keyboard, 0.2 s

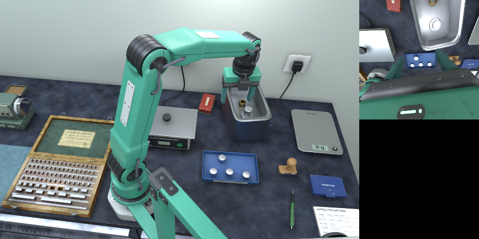R 197 681 674, 0 100 0, 100 0 8, 80. Camera 1805, 0 76 65, 100 0 0

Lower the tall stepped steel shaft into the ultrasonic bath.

esc
